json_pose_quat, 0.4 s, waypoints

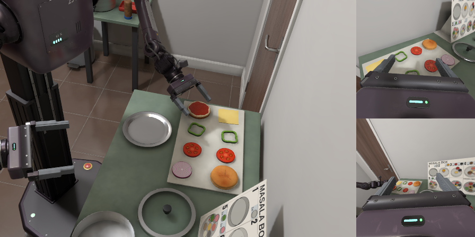R 424 -292 414, 63 77 -7, 75 -63 -19, 110. L 459 299 144, 90 -19 -40, -22 -98 -3, 110. Base. Camera 893 -634 1053, -34 63 -70, 83 55 9
{"right": {"position": [0.424, -0.292, 0.414], "rotation": [0.350, -0.689, -0.246, -0.585], "gripper": 0.110}, "left": {"position": [0.459, 0.299, 0.144], "rotation": [0.049, 0.831, -0.099, 0.546], "gripper": 0.110}, "base": [0.000, 0.000, 0.000]}

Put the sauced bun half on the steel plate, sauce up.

{"right": {"rotation": [0.351, -0.689, -0.246, -0.584]}, "left": {"position": [0.402, 0.375, 0.087], "rotation": [-0.056, 0.881, 0.099, 0.459]}}
